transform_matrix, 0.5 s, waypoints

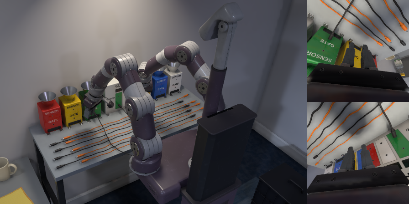R 509 -74 917, 29 -15 -95, 46 89 0, 20. L 507 239 917, 29 15 -95, -47 88 -1, 21. Base. Camera -717 739 1907, 67 -48 -57, -55 -83 7
right matrix: -0.839 0.462 0.288 0.509 0.438 0.887 -0.147 -0.074 -0.323 0.002 -0.946 0.917; gripper: 0.020
left matrix: -0.834 -0.470 0.290 0.507 -0.447 0.883 0.146 0.239 -0.325 -0.008 -0.946 0.917; gripper: 0.021
base: 0.000 0.000 0.000

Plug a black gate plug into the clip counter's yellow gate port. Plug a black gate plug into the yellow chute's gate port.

right matrix: -0.449 0.881 0.146 0.481 0.830 0.472 -0.297 -0.237 -0.331 -0.012 -0.944 0.916
left matrix: -0.440 -0.885 0.152 0.482 -0.836 0.465 0.292 0.352 -0.329 0.001 -0.944 0.918
